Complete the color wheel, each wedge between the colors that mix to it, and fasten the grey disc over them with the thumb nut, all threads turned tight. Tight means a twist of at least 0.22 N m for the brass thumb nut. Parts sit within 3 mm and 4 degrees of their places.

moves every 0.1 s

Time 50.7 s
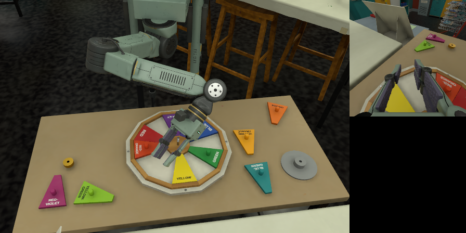C546 R493683385440556443432500573032e444636446

hold
hold
hold
hold
R492500496500503500500
R483500491501506499500
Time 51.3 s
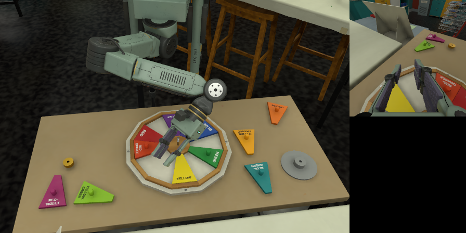C546 R492683384439556444433500574032e444636446

R472500487501510498500
R465500485502513498500
R459501483502515498500
R456501482501516497504
R456502484501516497500
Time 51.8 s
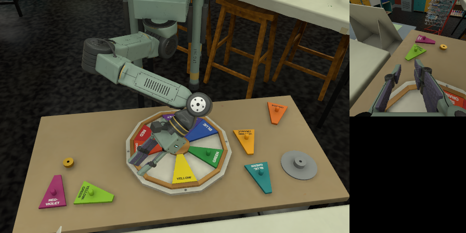C546 R473683376430560462452500588034e440638448

R461504486501515498500
R466507489501513498500
R470510491500511498500e500497501
R478512494500508499500e501496501
R485511496500506499500e501501499
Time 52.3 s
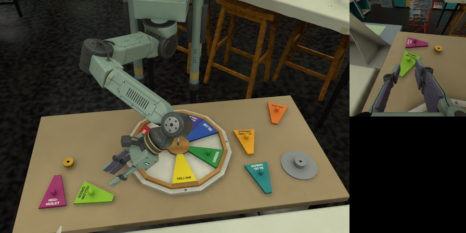C546 R456687371426564479473500596036e439639448

R491511497
R495509498500501500500
hold
R500502500
hold
